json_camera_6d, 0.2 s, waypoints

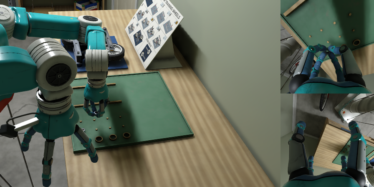R -166 120 647, -9 79 61, 12 -60 79, 126, tips 0 -73 123, 72 0 123, 0 72 123, -72 0 123. L -154 65 1106, -9 79 61, 83 -28 48, 13, tips 0 13 123, 13 0 122, 0 -13 123, -13 0 122. Base. Camera 1677, 9 -79 -61
{"right": {"position": [-0.166, 0.120, 0.647], "rotation": [-0.988, -0.148, 0.043, 0.124, -0.597, 0.793], "gripper": 0.126, "thumb": [0.000, -0.073, 0.123], "index": [0.072, 0.000, 0.123], "middle": [0.000, 0.072, 0.123], "ring": [-0.072, 0.000, 0.123]}, "left": {"position": [-0.154, 0.065, 1.106], "rotation": [-0.544, -0.554, 0.631, 0.834, -0.275, 0.478], "gripper": 0.013, "thumb": [0.000, 0.013, 0.123], "index": [0.013, 0.000, 0.122], "middle": [0.000, -0.013, 0.123], "ring": [-0.013, 0.000, 0.122]}, "base": [0.000, 0.000, 0.000]}

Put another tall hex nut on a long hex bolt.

{"right": {"position": [-0.166, 0.120, 0.647], "rotation": [-0.988, -0.147, 0.043, 0.123, -0.597, 0.793], "gripper": 0.126, "thumb": [0.000, -0.073, 0.123], "index": [0.072, 0.000, 0.123], "middle": [0.000, 0.072, 0.123], "ring": [-0.072, 0.000, 0.123]}, "left": {"position": [-0.163, 0.027, 1.122], "rotation": [-0.671, -0.504, 0.545, 0.736, -0.359, 0.574], "gripper": 0.000, "thumb": [0.000, 0.005, 0.118], "index": [0.000, 0.000, 0.115], "middle": [0.000, 0.001, 0.115], "ring": [0.000, 0.000, 0.115]}, "base": [0.000, 0.000, 0.000]}
